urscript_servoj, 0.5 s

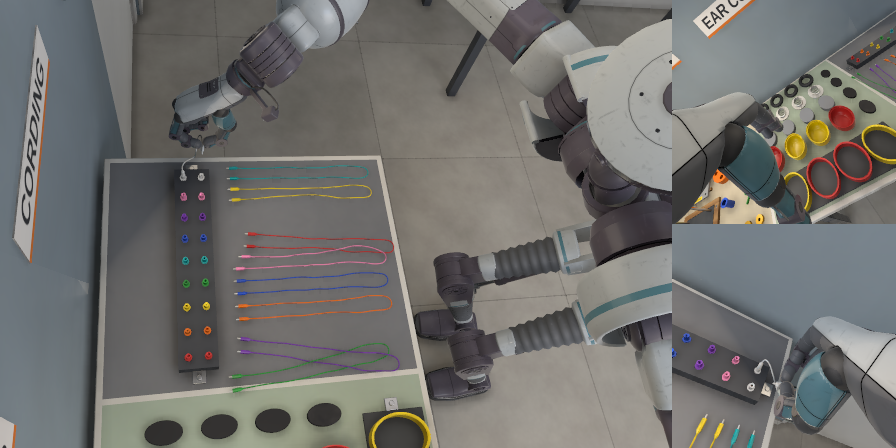R joints 135 57 -100 109 -117 63 -115, 806 -233 79, 1 8 -100, 100 -5 0, 0, tips 24 46 134, 28 67 136, 9 56 80. L joints 5 69 76 133 89 -100 22, 435 518 253, 0 0 -100, -100 0 0, 119, tips 21 14 152, 30 -130 154, 6 -130 154. Torso joints 280. Base. Camera 805 437 1068, -22 -44 -87, -98 11 19
servoj([2.3530, 0.9911, -1.7371, 1.9068, -2.0410, 1.0980, -2.0120]) # right
rq_move(255) # right
set_thumb([0.024, 0.046, 0.134]) # right
set_index([0.028, 0.067, 0.136]) # right
set_middle([0.009, 0.056, 0.080]) # right
servoj([0.0885, 1.2026, 1.3313, 2.3139, 1.5504, -1.7503, 0.3884]) # left
rq_move(0) # left
set_thumb([0.021, 0.014, 0.152]) # left
set_index([0.030, -0.130, 0.154]) # left
set_middle([0.006, -0.130, 0.154]) # left
set_torso([0.280])
set_base([0.000, 0.000, 0.0000])

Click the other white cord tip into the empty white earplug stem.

servoj([2.4736, 0.7384, -1.9401, 1.9647, -2.3643, 1.4140, -2.3009]) # right
rq_move(254) # right
set_thumb([0.025, 0.055, 0.130]) # right
set_index([0.029, 0.059, 0.131]) # right
set_middle([0.009, 0.056, 0.079]) # right
servoj([0.0894, 1.2003, 1.3287, 2.3148, 1.5495, -1.7490, 0.3880]) # left
set_base([0.000, 0.000, -0.0001])
